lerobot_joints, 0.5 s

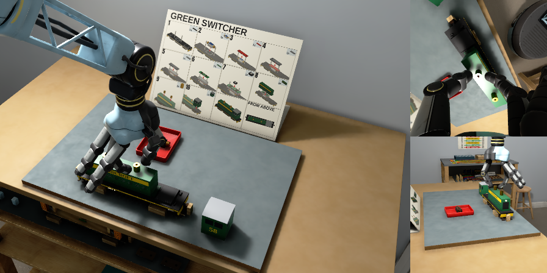R joints 72 33 28 103 -20 48 -156, 479 -507 131, 1 0 -100, -53 85 -1, 25, tips 0 -25 176, 30 125 157, 0 23 178, -30 123 159. Torso joints 506. Camera -246 -617 857, 75 -5 -66, -2 -100 5
{"j1.pos": 71.7, "j2.pos": 33.4, "j3.pos": 28.1, "j4.pos": 102.8, "j5.pos": -20.0, "j6.pos": 48.3, "j7.pos": -156.5, "grip.pos": 17, "thumb_x.pos": 0.0, "thumb_y.pos": -25.0, "thumb_z.pos": 175.6, "index_x.pos": 30.3, "index_y.pos": 124.7, "index_z.pos": 156.8, "middle_x.pos": 0.0, "middle_y.pos": 23.5, "middle_z.pos": 178.1, "ring_x.pos": -30.3, "ring_y.pos": 122.8, "ring_z.pos": 158.8, "t1.pos": 505.5}

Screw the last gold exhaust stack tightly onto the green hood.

{"j1.pos": 71.7, "j2.pos": 33.4, "j3.pos": 27.9, "j4.pos": 102.8, "j5.pos": -19.8, "j6.pos": 48.2, "j7.pos": -156.0, "grip.pos": 8, "thumb_x.pos": 0.0, "thumb_y.pos": -18.3, "thumb_z.pos": 175.5, "index_x.pos": 30.3, "index_y.pos": 124.2, "index_z.pos": 157.3, "middle_x.pos": 0.0, "middle_y.pos": 15.0, "middle_z.pos": 178.1, "ring_x.pos": -30.3, "ring_y.pos": 125.3, "ring_z.pos": 156.3, "t1.pos": 505.5}
